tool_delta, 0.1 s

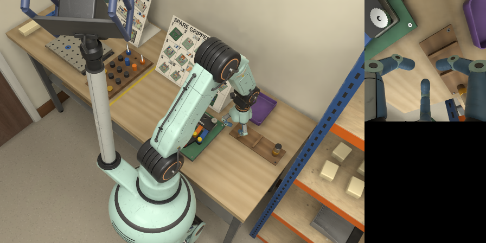R 244 1240 794, -1 100 0, 98 1 -20, 40, tips 0 -28 133, 24 14 133, -24 14 132. Base. Camera 1322, 0 83 55, 100 0 0

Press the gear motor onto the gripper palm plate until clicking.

R483556494500500454499t500499500i500500500m500500500 B500500500
